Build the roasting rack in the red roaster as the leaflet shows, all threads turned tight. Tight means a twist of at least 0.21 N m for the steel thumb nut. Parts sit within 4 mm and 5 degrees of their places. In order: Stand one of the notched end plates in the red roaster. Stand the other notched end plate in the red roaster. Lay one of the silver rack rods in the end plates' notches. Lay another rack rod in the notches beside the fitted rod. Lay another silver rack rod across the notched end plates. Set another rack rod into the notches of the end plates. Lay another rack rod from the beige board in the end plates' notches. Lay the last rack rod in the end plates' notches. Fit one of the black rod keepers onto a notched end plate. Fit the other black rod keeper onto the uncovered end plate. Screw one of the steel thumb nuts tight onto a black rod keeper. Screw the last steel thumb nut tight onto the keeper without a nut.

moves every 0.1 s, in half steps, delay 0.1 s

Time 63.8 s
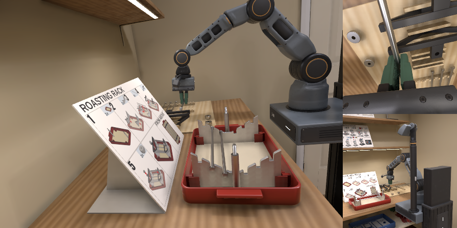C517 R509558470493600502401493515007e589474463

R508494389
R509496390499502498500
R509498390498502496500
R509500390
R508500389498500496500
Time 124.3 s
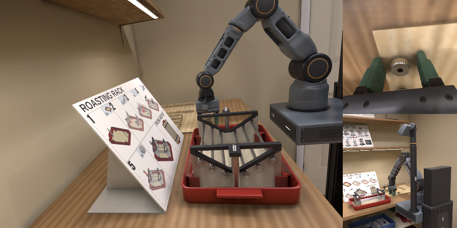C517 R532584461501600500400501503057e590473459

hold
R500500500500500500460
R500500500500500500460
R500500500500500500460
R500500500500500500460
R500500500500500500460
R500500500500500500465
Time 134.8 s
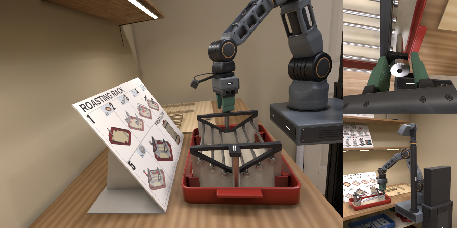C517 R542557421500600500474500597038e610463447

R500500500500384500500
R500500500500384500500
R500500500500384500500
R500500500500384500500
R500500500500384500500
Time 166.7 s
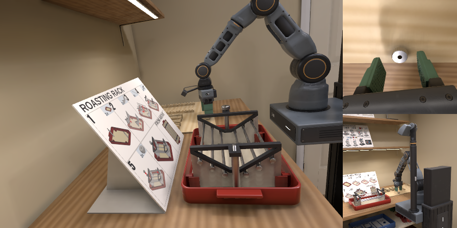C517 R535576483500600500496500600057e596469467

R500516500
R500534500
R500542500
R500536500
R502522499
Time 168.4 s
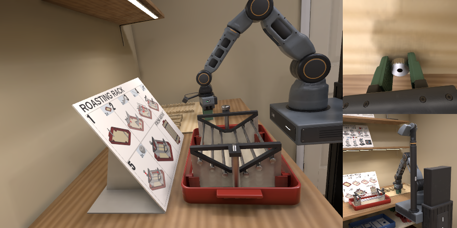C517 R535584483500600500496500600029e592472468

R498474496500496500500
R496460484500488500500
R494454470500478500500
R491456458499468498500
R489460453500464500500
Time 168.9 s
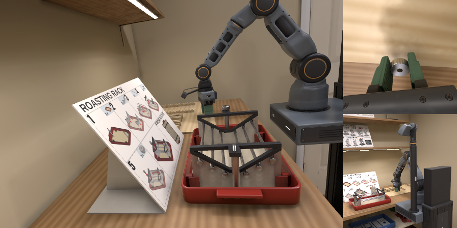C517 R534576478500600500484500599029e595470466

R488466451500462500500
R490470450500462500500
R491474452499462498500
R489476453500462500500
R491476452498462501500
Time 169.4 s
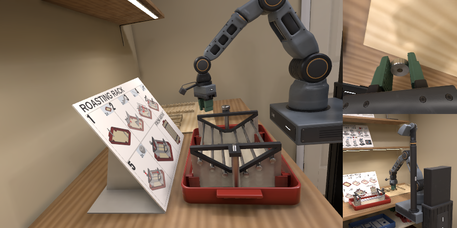C517 R531568466501600501452500588029e599467460

R491478452498464501500
R493478451499464498500
R490480450500462500500
R493480451500462500500
R493480451500462500500
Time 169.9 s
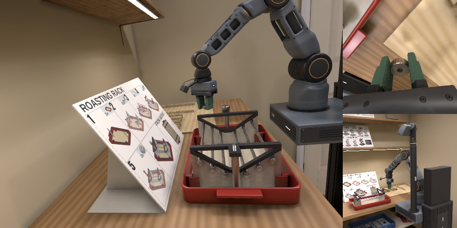C517 R529562453501600500425500566029e600466456

R493482451500462500500
R493484451500462500500
R494482453498464501500
R494482453499464498500
R493484451500462500500
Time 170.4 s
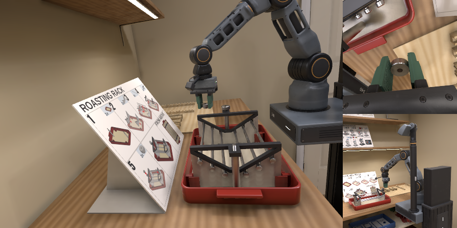C517 R527558440500600500407500538029e601466452

R495486450500462500500
R496484452498462501500
R497484451500462500500
R497486450500462500500
R497488450500464500500
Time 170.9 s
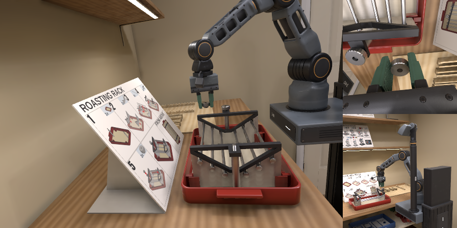C517 R526554427500600501400500504029e600467447

R496486452499464498500
R496486452500462500500
R497488451498462501500
R497488451498462501500
R497488451500462500500
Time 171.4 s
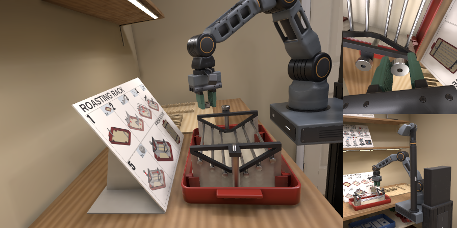C517 R525551414500600501405501470029e599469443

R497488451500464500500
R499490451500464500500
R499488451500462500500
R499490451500462500500
R499490451500462500500
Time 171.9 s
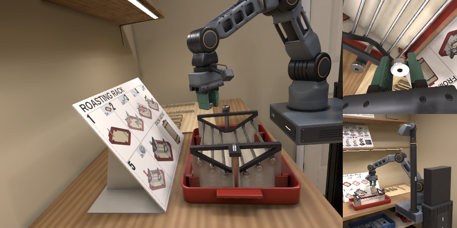C517 R524548401500600501420501440029e597471437

R500490452498462501500
R502492452497462499500
R502492452499464498500
R501492450500464500500
R501492450500462500500
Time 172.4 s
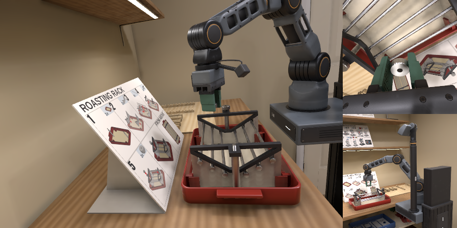C517 R524545389501600501445501417029e595475432

R502494452500462500500
R502494452500462500500
R502496452498462501500
R502496452498464501500
R502496452500464500500
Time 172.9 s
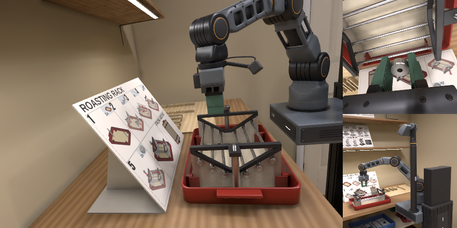C517 R525544376500600501477501403029e593480425

R504498451500462500500
R503500449500462500500
R506500450500462500500
R506502450500462500500
R506504450498464501500
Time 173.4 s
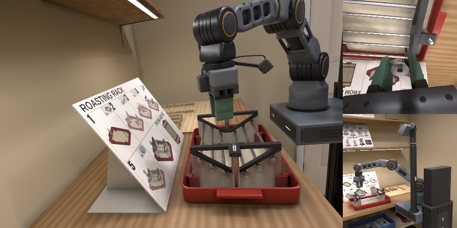C517 R525544363500600501511501401029e590487417

R504510451497464499500
R504514453500464500500
R505522455500464500500
R505526464500472500500
R503530475500482500500
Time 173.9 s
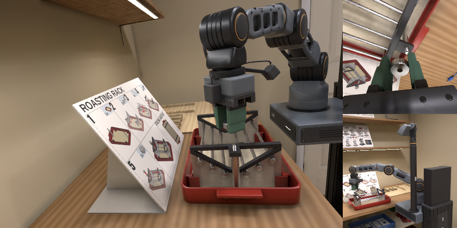C517 R527548350500600501542501409029e588498409

R502524488498490501500
R500512496
hold
hold
hold
R501506502
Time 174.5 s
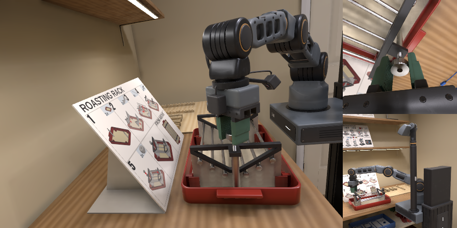C517 R527552348500600500548500412029e588502407

R501514502
R500518500
R500516500
R500514500
R500512500
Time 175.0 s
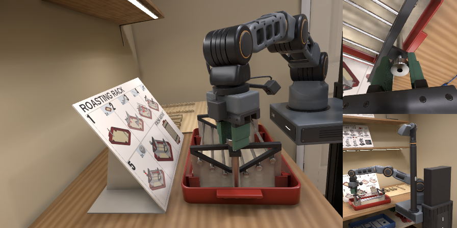C517 R527555348500600500548500412029e588502407

hold
hold
hold
hold
R498502501500546500500
R498502501500592500500
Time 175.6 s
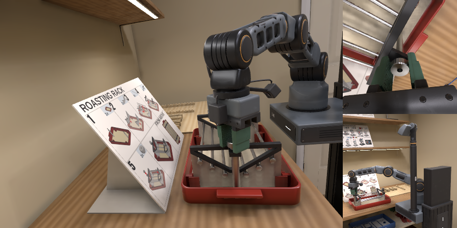C517 R527556348500600500545500411029e588502407

R498502501500614500500
R500502500500614500500
R500502500500614500500
R500502500499614498500
R500502500499616498500
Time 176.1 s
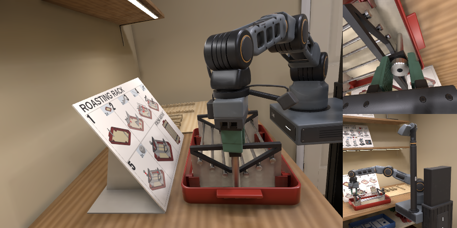C517 R527557348500600500449500414029e588502407

R498502501500616500500
R498502501502616499500
R498502501502614499500
R498502501500614500500
R500502500500614500500
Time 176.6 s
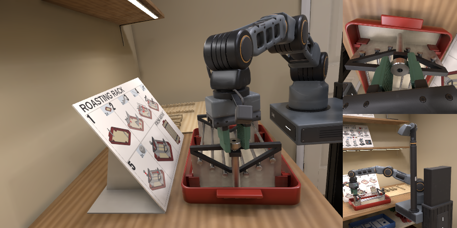C517 R527557348500600501400500500029e587502407

R500502500500616500500
R500502500500616500500
R498502501500614500500
R498502501500614500500
R498502501500616500500
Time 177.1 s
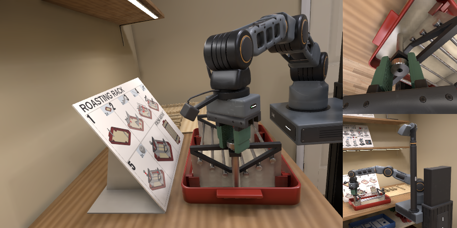C517 R527557348500600500449500586029e588502407

R498502501500616500500
R498502501500614500500
R498502501500614500500
R500502500500616500500
R500502500500616500500
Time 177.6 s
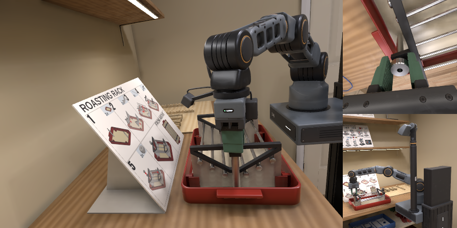C517 R527557348500600500548500588029e588502407

R500502500499614498500
R498502501499614498500
R498502501500616500500
R498502501500616500500
R498502501500614500500
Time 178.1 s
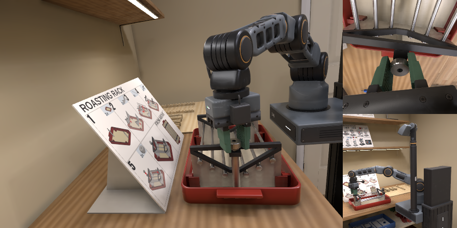C517 R527557348500600500600500504029e588502407

R498502501502606499500
R498502501502570499500
R498502501500528500500
hold
hold
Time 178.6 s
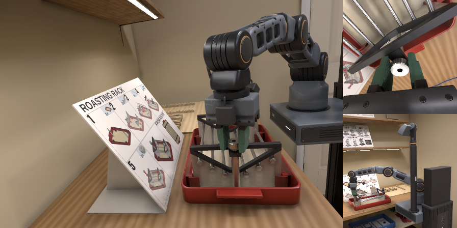C517 R527557348500600500584500445029e587502407

R500502500500500500510
hold
hold
hold
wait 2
R500498500500492500500
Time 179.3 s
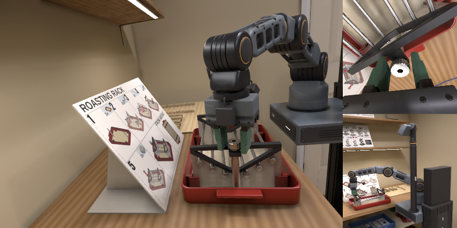C517 R527557348500600500583500445039e588502407

R500498500500456500500
R500500500500416500500
R500500500500396500500
R500500500500392500500
R500500500500392500500
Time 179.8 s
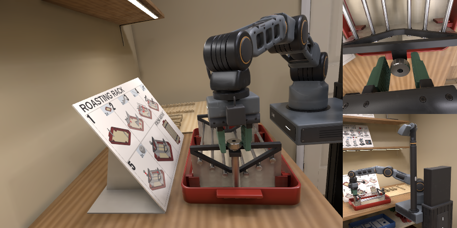C517 R527557348500600501600500501039e587502407

R500500500498392501500
R500500500498392501500
R499498503500392500500
R500500500500392500500
R500500500500392500500
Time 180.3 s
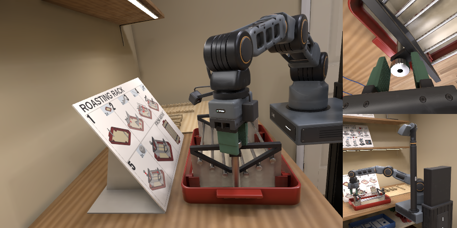C517 R527557348500600500555500583039e588502407

R500500500500392500500
R500498500500392500500
R500500500500392500500
R501500502500392500500
R501500502500392500500
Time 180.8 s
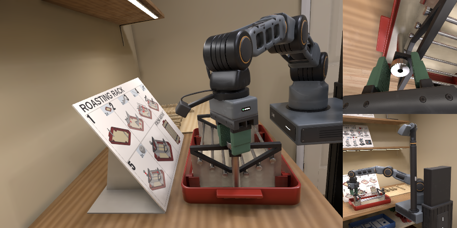C517 R527557348501600500462500593039e587502407

R500500500500392500500
R500500500500392500500
R500500500500394500500
R500498500498394501500
R500500500498392501500
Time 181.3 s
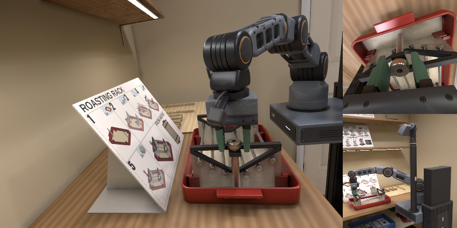C517 R527557348501600501402501522039e587502407

R500500500500392500500
R498500501500392500500
R500500500500392500500
R501500502500392500500
R500500500500392500500
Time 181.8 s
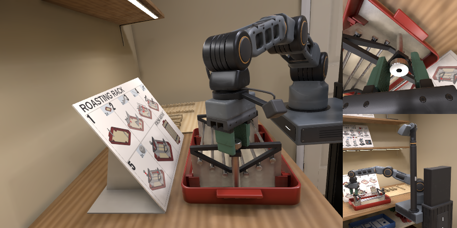C517 R527557348501600501427501431039e587503407

R500500500498392501500
R500500500498392501500
R501498502498398501500
R500498500500434500500
hold
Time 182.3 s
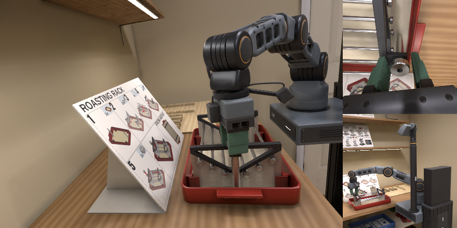C517 R527557348501600500511500401039e587502407

R500500500
hold
R500500500500500500461
hold
hold
hold
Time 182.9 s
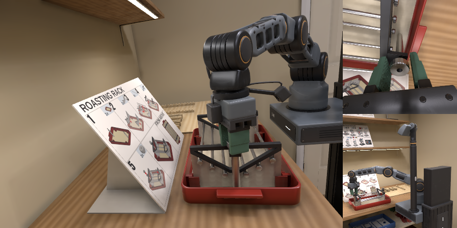C517 R527557348501600501516500401031e587502407

R500500500
hold
R500500500500508500500
R500500500500546500500
R500500500500590500500
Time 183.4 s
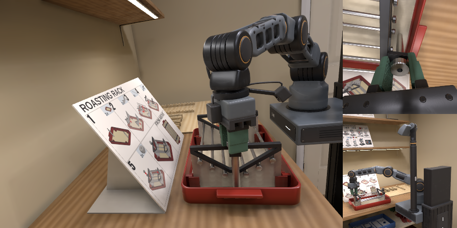C517 R527557348501600501511500401030e587502407

R500500500500612500500
R500500500500616500500
R500500500500616500500
R500500500500616500500
R500500500502616499500
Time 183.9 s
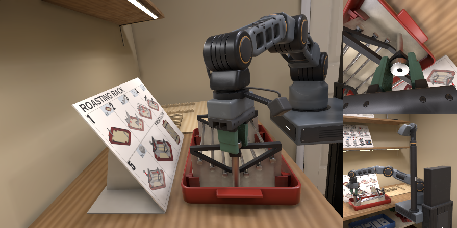C517 R527557348500600500422500437030e587502407

R500500500502616499500
R500500500500616500500
R499500498500618500500
R499500498500618500500
R499500498500616500500
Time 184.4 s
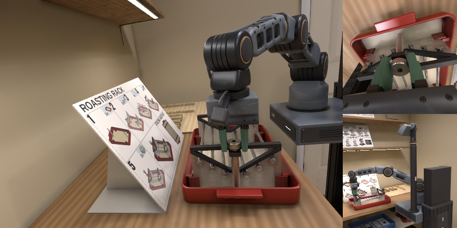C517 R527557348500600500407500536030e588502407

R497500499500616500500
R497500499500616500500
R497500499500616500500
R497500499500616500500
R498500501500618500500
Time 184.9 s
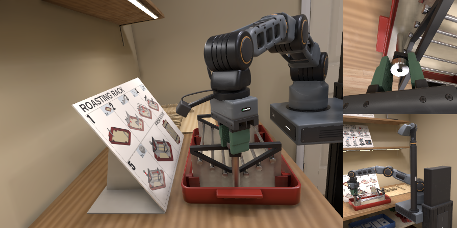C517 R527557348500600500484500599030e588502407

R498500501500618500500
R498500501500616500500
R498500501500616500500
R498500501500616500500
R498500501500616500500
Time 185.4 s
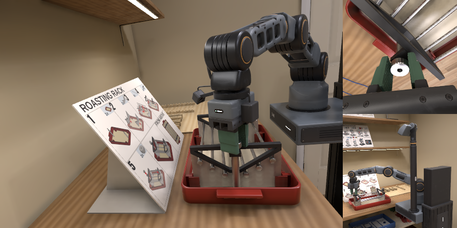C517 R527557348500600500578500563030e588502407

R498500501500618500500
R498500501500618500500
R498500501500616500500
R498500501500608500500
R498500501500570500500
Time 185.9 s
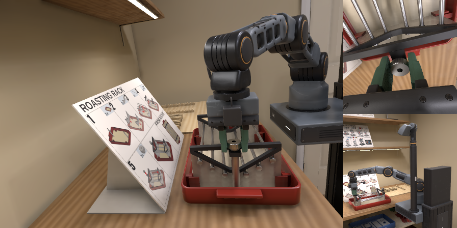C517 R527557348500600501594500465030e588502407

R500500500500528500500
hold
hold
R498500501500500500510
R498500501500500500509
hold
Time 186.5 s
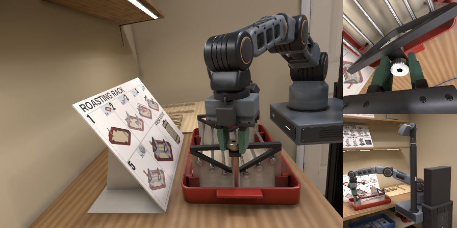C517 R527557348500600501584500445030e588502407

hold
R501500502500492500500
R501500502500456500500
R500500500500418500500
R500500500500396500500
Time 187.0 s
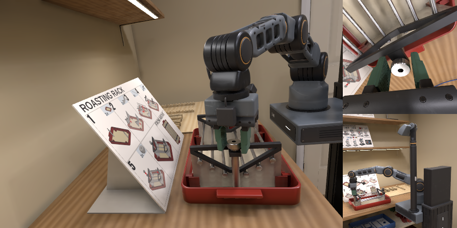C517 R527557348500600501590500456039e587502407

R502500499500392500500
R500498500499392498500
R500498500499392498500
R500500500500392500500
R500500500498392501500
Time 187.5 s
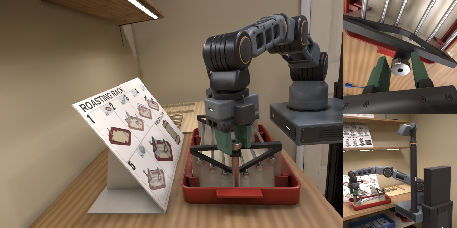C517 R527557348501600500588499548039e587503407

R500500500498392501500
R499500503500392500500
R501500502500392500500
R500500500500392500500
R500500500500392500500
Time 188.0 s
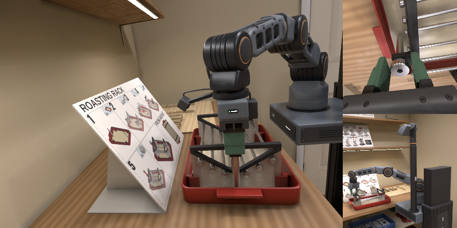C517 R527557348501600500510500599039e587502407

R500500500500392500500
R500500500500392500500
R500500500500392500500
R500500500500392500500
R500500500498392501500
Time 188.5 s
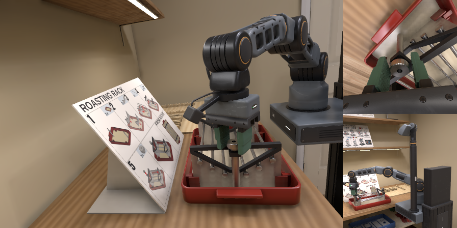C517 R527557348501600501423500564039e587503407

R500500500498392501500
R501500502500392500500
R501500502500392500500
R500500500500392500500
R500498500498392501500
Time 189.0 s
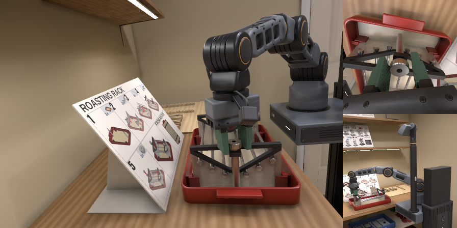C517 R527557348501600500404501473039e587502407

R500500500500392500500
R500500500500392500500
R500500500500392500500
R500500500498392501500
R500498500498400501500
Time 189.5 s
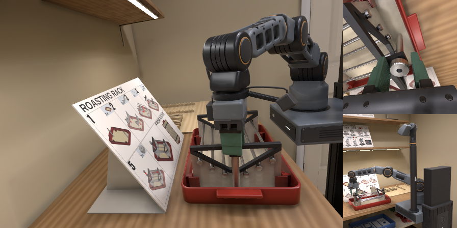C517 R527557348501600501468501405039e587503407

R500500500500436500500
hold
R500500500500496500500
hold
hold
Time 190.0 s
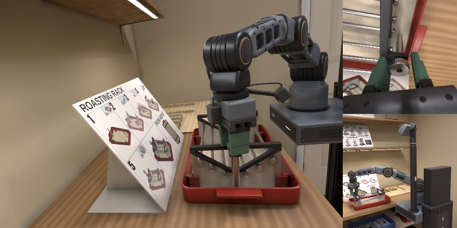C517 R527557348501600501516501401039e587503407

R501500502500500500462
hold
hold
hold
hold
